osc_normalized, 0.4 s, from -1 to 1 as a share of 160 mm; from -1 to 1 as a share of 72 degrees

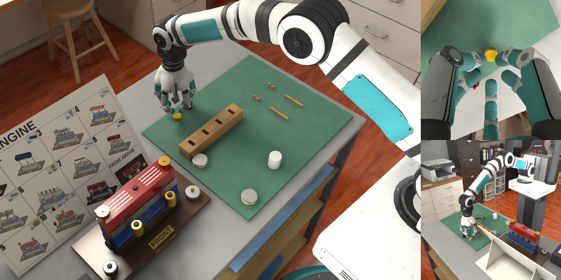R 740 111 72, 0 0 -100, 100 1 0, 31, tips 0 -24 146, 22 -7 146, 14 19 146, -13 19 147, -22 -7 147. Base. Camera 43 588 951, 47 -41 -78, -65 -76 1

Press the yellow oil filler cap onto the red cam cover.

[0.002, 0.000, -0.234, 0.000, 0.000, 0.000, 0.61, 0.000, 0.000, 0.000, 0.000, 0.000, 0.000, 0.000, 0.000, 0.000, 0.000, 0.000, 0.000, 0.000, 0.000, 0.000, 0.000, 0.000, 0.000]
